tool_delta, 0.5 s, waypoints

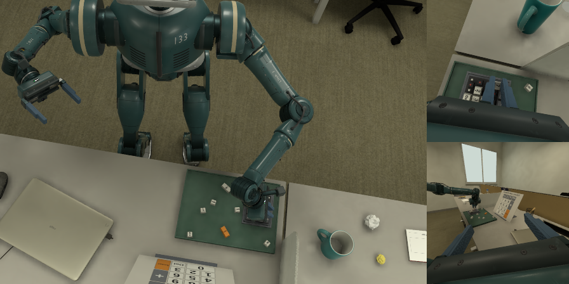R -350 1101 599, 74 7 -67, -64 -25 -73, 110. L 302 1301 361, 54 84 -7, -14 0 -99, 14. Base. Camera 2117, 8 90 42, 100 -9 0

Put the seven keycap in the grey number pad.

L496500506500500500496 B500500500
